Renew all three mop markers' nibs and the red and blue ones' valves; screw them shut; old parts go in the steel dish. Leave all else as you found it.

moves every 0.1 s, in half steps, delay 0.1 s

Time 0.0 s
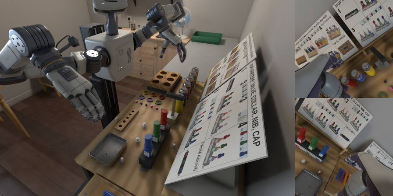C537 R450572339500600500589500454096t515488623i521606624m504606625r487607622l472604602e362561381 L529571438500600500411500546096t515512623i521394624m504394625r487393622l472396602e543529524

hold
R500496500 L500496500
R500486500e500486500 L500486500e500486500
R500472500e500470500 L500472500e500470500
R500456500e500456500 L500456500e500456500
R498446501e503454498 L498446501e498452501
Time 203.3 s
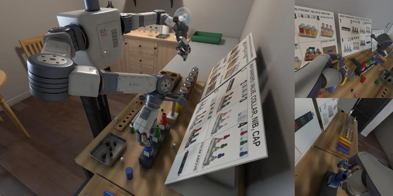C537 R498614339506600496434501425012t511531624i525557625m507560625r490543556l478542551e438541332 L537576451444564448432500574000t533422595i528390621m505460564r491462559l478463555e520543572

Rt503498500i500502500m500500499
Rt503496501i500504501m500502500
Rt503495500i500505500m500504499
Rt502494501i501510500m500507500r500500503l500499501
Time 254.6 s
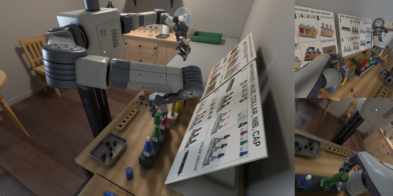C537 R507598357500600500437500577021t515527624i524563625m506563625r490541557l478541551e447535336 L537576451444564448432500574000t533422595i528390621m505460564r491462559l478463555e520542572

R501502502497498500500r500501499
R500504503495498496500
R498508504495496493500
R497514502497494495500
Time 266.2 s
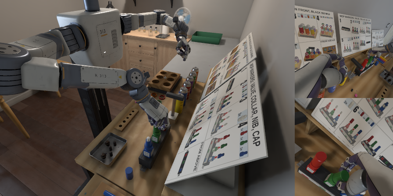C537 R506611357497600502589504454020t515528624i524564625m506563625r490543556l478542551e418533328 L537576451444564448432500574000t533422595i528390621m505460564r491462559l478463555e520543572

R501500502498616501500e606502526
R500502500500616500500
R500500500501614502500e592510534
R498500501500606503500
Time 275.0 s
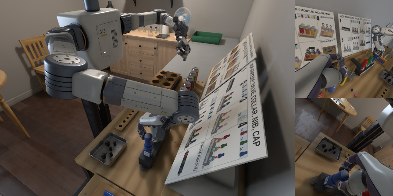C537 R498610340497600500419497559020t516529624i524564625m506564625r490543556l478542551e446542335 L537576452444564448432500573000t533422595i528390621m505460564r491462559l478463555e520542572

R502502499
hold
R500502500500504500500
R500502500500528500500
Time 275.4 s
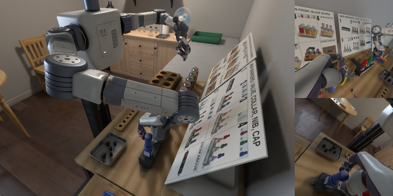C537 R498610340497600500419497559020t516529624i524564625m506564625r490543556l478542551e446542335 L537576451444564448432500574000t533422595i528390621m505460564r491462559l478463555e520542572

R502502499500556500500
R500504497500588500500
R499504498500610500500e426506471
R497504500500622500500
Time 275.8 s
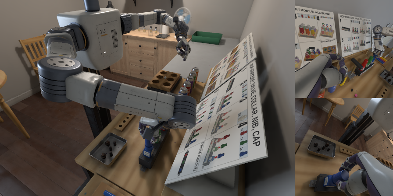C537 R498610340497600501441498581020t516529624i524564625m506564625r490543556l478542551e441544333 L537576452444564448432500573000t533422595i528390621m505460564r491462559l478463555e520542572

R499502498502624499500e386494470
R499502498502624499500
R499502498502624499500
R500504500502626499500e378490490
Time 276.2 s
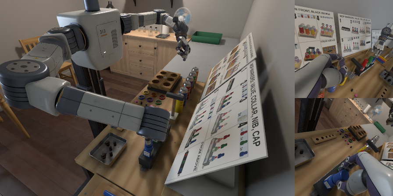C537 R498610339499600502517498599020t516529624i524564625m506564625r490543556l478542551e422543328 L537576451444564448432500573000t533422595i528390621m505460564r491462559l478463555e520542572

R500504500500624497500
R498502501500606497500e415478503 Le500500500
R498504501500588497500
R501504502502576499500
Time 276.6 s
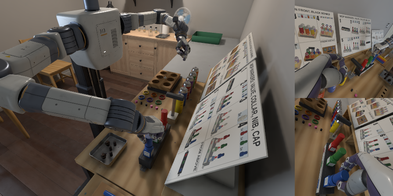C537 R498610339501600502582498557020t515529624i524564625m506564625r490543556l478542551e401541327 L537576452444564448432500574000t533422595i528390621m505460564r491462559l478463555e520542572

R501504502502572499500
R500502500500568500500e481486504
R500504500500568500500
R501504502500568500500
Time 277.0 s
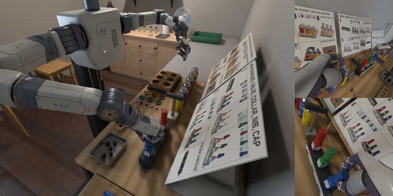C537 R498610339502600502599498512020t515529624i524564625m506564625r490543556l478542551e395538328 L537576452444564448432500573000t533422595i528390621m505460564r491462559l478463555e520542572

R501504502500572500500
R502504499499578498500
R502502499499584498500e544498496
R503502500499596498500
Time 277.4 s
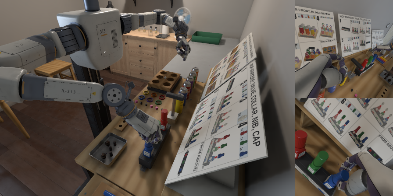C537 R498610340502600501594498466020t515529624i524564625m506564625r490543556l478542551e396538327 L537576452444564448432500573000t533422595i528390621m505460564r491462559l478463555e520542572

R503502500500610500500
R503504500498622501500e623496502
R502502499498624501500
R502502499498624501500
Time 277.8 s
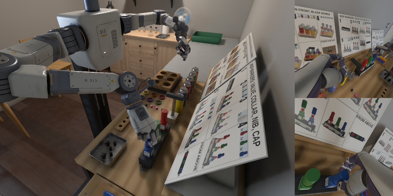C537 R498610340503600499550498413020t515529624i524564625m506564625r490543556l478542551e412538327 L537576451444564448432500574000t533422595i528390621m505460564r491462559l478463555e520543572

R502504499498622501500e616510524
R500504500500608503500
R500502500500586503500t502513496i499493498m500494498
R500502500501552502500t501505499i500497499m500498499
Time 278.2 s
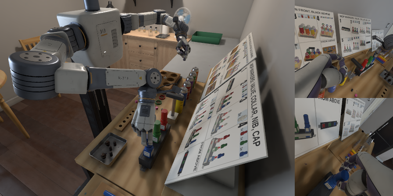C537 R498610340502600497474497404020t515529624i524564625m506564625r490543556l478542551e433539330 L537576452444564448432500574000t533422595i528390621m505460564r491462559l478463555e520542572

Rt500499500i500501500m500501500
Rt500497500i500503500m500503500
Rt500495500i500505500m500505500
Rt500494500i500507500m500507500r500499502l500499501
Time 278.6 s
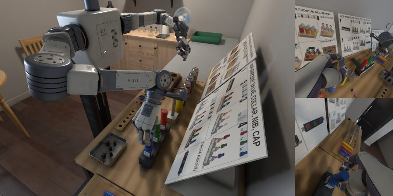C537 R498610340501600497453498412024t515527624i524566625m506566625r490543556l478542551e438541332 L537576451444564448432500574000t533422595i528390621m505460564r491462559l478463555e520542572

Ri500505500m500505500r500498506l501498505
Rr500499504l500499504
Rr500499503l501499506
Rr500498504
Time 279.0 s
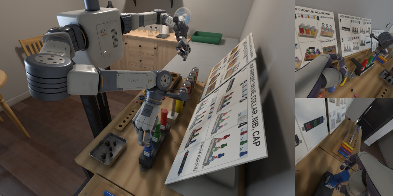C537 R498610340500600497453498412036t515521624i524572625m506573625r490541561l478540555e438541332 L537576451444564448432500574000t533422595i528390621m505460564r491462559l478463555e520542572

R500500500500488500500l501499504
R500500500500466500500r500500502l500500502
R500500500500438500500r500500502l500500501e459482487
R499500498500408500500r500501502
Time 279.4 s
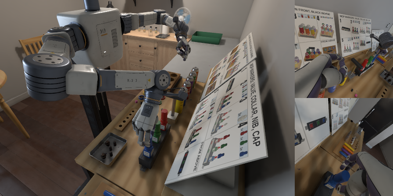C537 R498611340500600497461498408036t515521624i524572625m506573625r490539564l479539559e436540331 L537576451444564448432500573000t533422595i528390621m505460564r491462559l478463555e520542572

R497500500500388500500
R497500500500378500500e383494479
R497500500499376498500
R499498498500376497500e372498494
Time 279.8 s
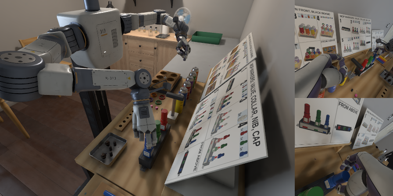C537 R498611339501600498538498408036t515521624i524572625m506573625r490540566l479539560e414538327 L537576451444564448432500573000t533422595i528390621m505460564r491462559l478463555e520542572

R498498501500384497500
R500498500502398499500
R500500500502410499500e446494506
R500500497502420499500
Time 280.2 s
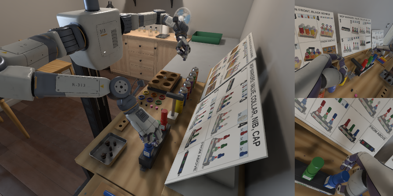C537 R498611340502600500587498451036t515521624i524572625m506573625r490540566l479539560e399538327 L537576451444564448432500573000t533422595i528390621m505460564r491462559l478463555e520542572

R500500497500428497500
R500500497502434499500
R500500497502434499500
R502498496499432498500e508516497
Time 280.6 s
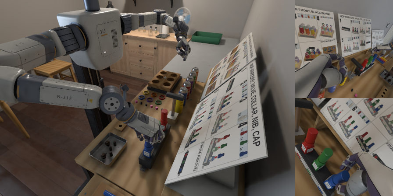C537 R498611340502600501600498499036t515521624i524572625m506573625r490540566l479539560e395537328 L537576451444564448432500573000t533422595i528390621m505460564r491462559l478463555e520542572

R502500499499430498500
R500500500500428500500
R503500500500422500500
R503500500500406500500
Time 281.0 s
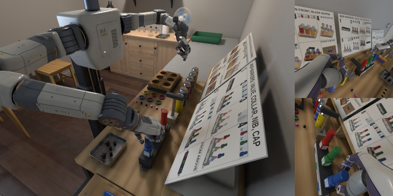C537 R498611339501600502590498543036t515521624i524572625m506573625r490540566l479539560e399539327 L537576451444564448432500573000t533422595i528390621m505460564r491462559l478463555e520542572

R501500502502390499500
R501500502503380500500
R503500500501378502500e620506511
R503500500498376501500
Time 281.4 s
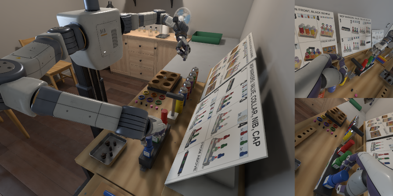C537 R498610339500600503542497591036t515521624i524572625m506573625r490540566l479539560e414543327 L537576451444564448432500573000t533422595i528390621m505460564r491462559l478463555e520542572

R502498499498376501500
R498500501498376501500e605498532
R498502501498380501500t500505500i500496500m500496500
R500500500497394502500
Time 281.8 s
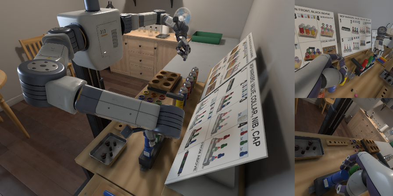C537 R498611340499600503462497593036t515521624i524572625m506573625r490540566l479539560e436544331 L537576451444564448432500574000t533422595i528390621m505460564r491462559l478463555e520542572

R500500497497420502500i500496500m500496500e548490520
R500500497497454502500t500504500i500496500m500496500
Ri500496500m500496500
Rt500504500i500496500m500496500
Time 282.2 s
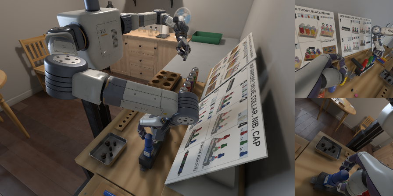C537 R498610340497600501419497558026t515526624i524567625m506567625r490540566l479539560e446542335 L537576452444564448432500574000t533422595i528390621m505460564r491462559l478463555e520542572

R499500498t500499500i499501500m500496500
Rm500496500
Rt501506499i499497500m500499500r500500499
Rt501513497i499494499m500498498r500500497l500500498
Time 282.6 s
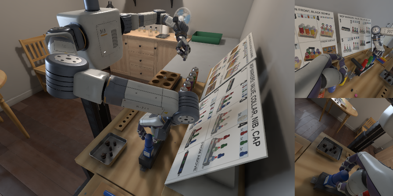C537 R498610340497600501418497557024t515526624i524567625m506563625r490540566l479539560e446542336 L537576451444564448432500574000t533422595i528390621m505460564r491462559l478463555e520542572

Rt501511498i500495499m500498499l501500497
R500500500500516500500t501508498m500497499r500500497
R500500500500542500500t501509498i499494499m500496499r500500497l501501497
R499500498500572500500t501511497i499493498m500495498r500500497
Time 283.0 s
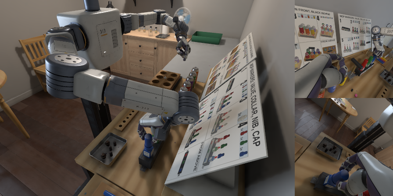C537 R498610340497600500420497560022t515529624i524566625m506565625r490540563l479539557e446542335 L537576451444564448432500573000t533422595i528390621m505460564r491462559l478463555e520542572

R499500498500594500500r500500497l500500498e441506475
R499500498502608499500t501513497i499492498m500493498r500500497l500500498
R499500498500612497500t502515496i499491498m499493497l500500498e405494469
R497500500500614497500t502517495m499492497r499501498l500501498
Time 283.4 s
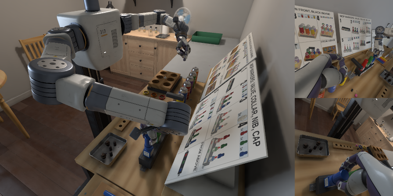C537 R498611339497600502464497593021t515529624i524565625m507564625r491540559l479540554e436544331 L537576451444564448432500573000t533422595i528390621m505460564r491462559l478463555e520543572

R498500501500614500500l500501498
R498500501502616499500i498491497r500501498
R500500500500616497500r500501499l500501499e389488492 Le502500499
R500500500500610497500
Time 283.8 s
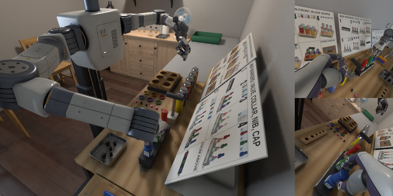C537 R498611339499600503539498592020t515529624i524565626m506563625r490541557l479541552e416543327 L537576451444564448432500573000t533422595i528390621m505460564r491462559l478463555e520543572

R500500503499598498500
R500500503499588498500r500502499e440480505 Le501500502
R501500502499580498500
R501500502500572497500
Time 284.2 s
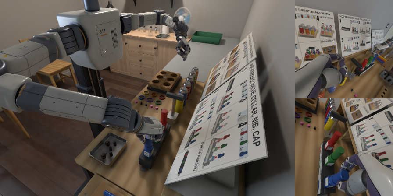C537 R498611339501600502591498541020t515529624i524565625m506563625r490543556l478542551e398539327 L537576451444564448432500573000t533422595i528390621m505460564r491462559l478463555e520543572

R501500502502566499500e478486503
R498500501502566499500
R500500500500566500500
R501500502500568500500
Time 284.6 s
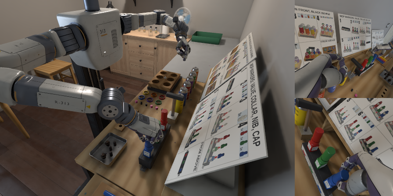C537 R498611339502600502600498503020t515529624i524565625m506563625r490543556l478542551e395537328 L537576451444564448432500573000t533422595i528390621m505460564r491462559l478463555e520543572

R503500500500572500500
R503500500500584500500e537498494
R502500499500596500500
R502500499497606500500e590490496
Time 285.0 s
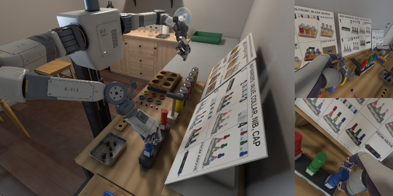C537 R498611340503600501590498456020t515529624i524565625m506563625r490543556l478542551e398538327 L537576451444564448432500574000t533422595i528390621m505460564r491462559l478463555e520542572

R502502499498612501500
R503500500498616501500
R503500500500616503500e620500514
R503500500500616503500t508517496 Le503498500
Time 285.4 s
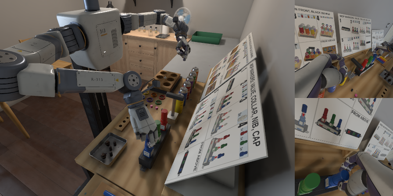C537 R498611340503600499538498408020t510529624i524564625m506564625r490543556l478542551e416537327 L537576452444564448432500573000t533422595i528390621m505460564r491462559l478463555e520542572

R502500499500614503500t512516496
R500500500500594503500t516517496m500491497
R498500501500568503500t512514497i499495499m500492497
R501500502501536502500t505504499i499498499m500498499
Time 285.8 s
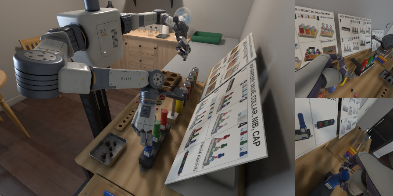C537 R498611339501600497468497405017t506531623i524563625m506563625r490543556l478542551e435539331 L537576451444564448432500574000t533422595i528390621m505460564r491462559l478463555e520542572

Rt500498500i500500499m500503500
Rt501495500i500502499m500504500
Rt502494500i500504500m500506500
Rt506491501i500509501m500507500r500499502l500500502
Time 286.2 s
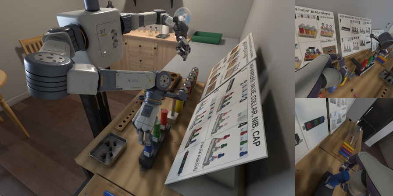C537 R498611339500600497454497411021t504529623i525564624m506566625r490543556l478542551e438540332 L537576451444564448432500574000t533422595i528390621m505460564r491462559l478463555e520542572

Rt507494501i499507501r500498506l500499504
Rt507497501m500502500r500498504l501497504
R500492500t505491501i500510500m500509500r500497504l501498505
R500472500t503488500i500512500m500512500r500498504l500500503
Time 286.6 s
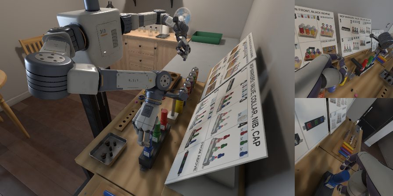C537 R498611340500600497454497411036t512521624i524572625m506573625r490541560l478540555e438540332 L537576451444564448432500574000t533422595i528390621m505460564r491462559l478463555e520542572

R497456500500494500500t502490500l500500503
R491450501500482500500e475472493
R480446502500462500500r500501501e452466487
R467440506500436500500r500501501l500500501e419464481
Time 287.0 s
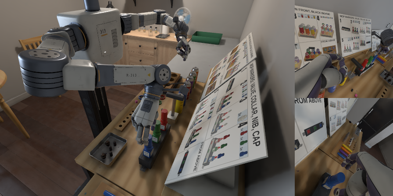C537 R498604340500600497458497409059t515510624i524584625m506584625r490539564l479539559e435537331 L537576451444564448432500574000t533422595i528390621m505460564r491462559l478463555e520542572

R456434504503416500500r500501501e383468479
R450430505503404500500r500500501
R449432507503400500500
R447434508501396502500
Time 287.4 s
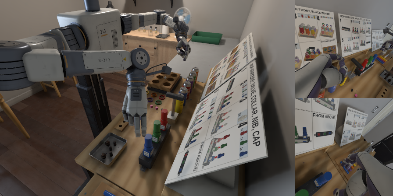C537 R490592340501600499507499400060t515509624i524584625m506584625r490540565l478539559e415531328 L537576451444564448432500573000t533422595i528390621m505460564r491462559l478463555e520542572

R449434507501398502500
R449434507501400502500
R451438507501414502500
R460448506500432500500
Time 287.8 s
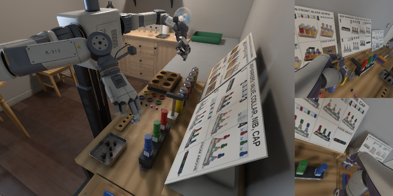C537 R480579342500600500568500427060t515509624i524584625m506584625r490540566l478539560e385536330 L537576451444564448432500573000t533422595i528390621m505460564r491462559l478463555e520542572

R473464504500456500500
R487484502
hold
hold
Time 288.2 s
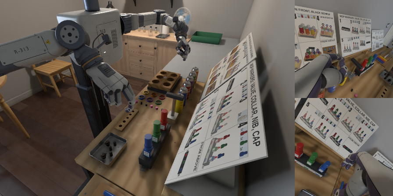C537 R474571343501600499589499454060t515509624i524584625m506584625r490540566l478539560e373541334 L537576451444564448432500573000t533422595i528390621m505460564r491462559l478463555e520542572

R502500499500500500500
hold
R500502500500496500500t500506500i500495500m500495500
R509510503501476502500t500504500
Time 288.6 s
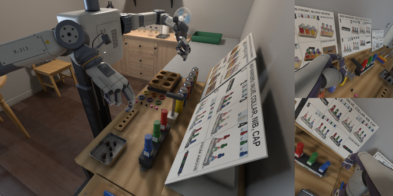C537 R474571343501600500589499454060t515509624i524584625m506584625r490540566l478539560e373541334 L537576451444564448432500573000t533422595i528390621m505460564r491462559l478463555e520542572

R520522508501450502500t500506500i500497500m500498500l501500499
R531530513500420500500t500503500i500497500m500497500l501500500
R536536516500400500500t500504500i500495500m500495500
R540536516500390500500t500504500
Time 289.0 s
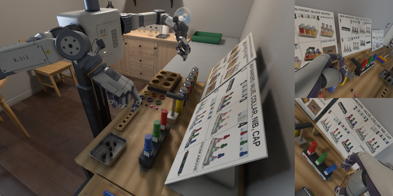C537 R478575345499600500600501490048t515515624i524578625m506579625r490540566l479539559e374541334 L537576451444564448432500574000t533422595i528390621m505460564r491462559l478463555e520542572

R539534514502388499500t500504500i500495500m500495500e561476479
R536532514502388499500t500504500e583470476
R534530513500388497500t500502500i500499500m500499500e596472477
R532532514500388497500t500509499i500496500m500496499r500501498l500500499e613478480
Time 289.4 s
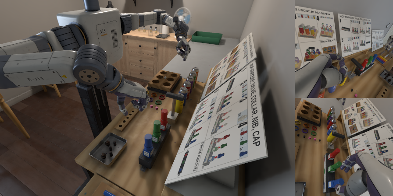C537 R485582348499600500580501561038t515520624i524573625m506573625r490540566l479539559e385537330 L537576451444564448432500574000t533422595i528390621m505460564r491462559l478463555e520542572

R535532515502388499500t500501500i500499500m500499500r499500500l500499500
R535530515500388500500t500506499i500496499m500496499r500500499l500500499
R535530515500386500500t500497500i500502500m500501500r500500501l500500501e639498503
R532530514500388500500t500497501m500501501e634498514
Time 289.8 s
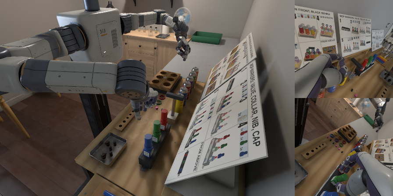C537 R492588351500600500517500599030t515525624i524570625m506570624r490540565l479539559e408534327 L537576451444564448432500574000t533422595i528390621m505460564r491462559l478463555e520542572

R532532514500388500500m500502501e634500524
R533532516499388498500e627506531
R536532516499388498500e620508539
R537536515497388500500e609508544
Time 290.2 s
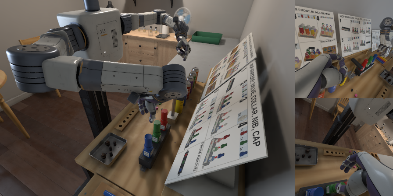C537 R499595354501600501437500578036t515521625i524572625m506572625r490540566l479539560e439535333 L537576451444564448432500574000t533422595i528390621m505460564r491462559l478463555e520542572

R539536517498390501500e599506548
R535532515498406501500e579504543
R528528512498426501500
R518518505497456500500
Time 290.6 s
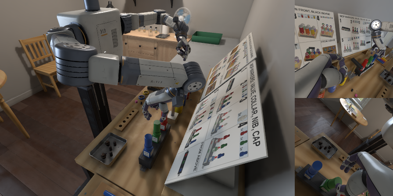C537 R505601357499600501405499530036t515521625i524572625m506572625r490540566l479539560e452536339 L537576452444564448432500574000t533422595i528390621m505460564r491462559l478463555e520542572

R507508503499480498500
hold
hold
hold
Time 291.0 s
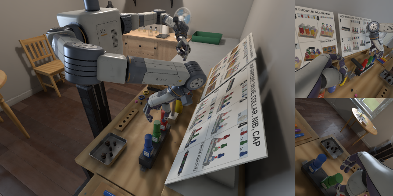C537 R507602357500600500401500516036t515521625i524572625m506572625r490540566l479539560e456536342 L537576451444564448432500574000t533422595i528390621m505460564r491462559l478463555e520542572

R502512499
R502524499
R500532500
R500530500
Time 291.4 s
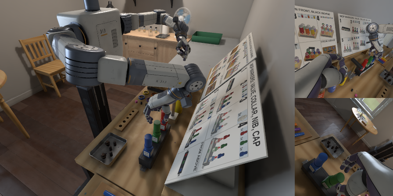C537 R507605357500600500401500516036t515521625i524572625m506572625r490540566l479539560e456537342 L537576452444564448432500573000t533422595i528390621m505460564r491462559l478463555e520542572

R500524500
R500518500
hold
R501504502t500507500i500496500m500495500
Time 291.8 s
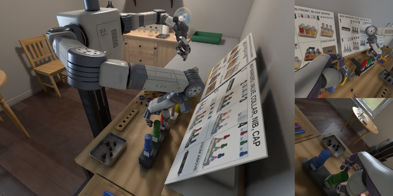C537 R507610357500600500401500516036t515521625i524572625m506572625r490540566l479539560e457540342 L537576451444564448432500573000t533422595i528390621m505460564r491462559l478463555e520542572

hold
R500502500500502500500t500506500i500496500m500495500
Rt500506500i500496500m500495500
R500500500500502500500t500500499i500496500m500495500
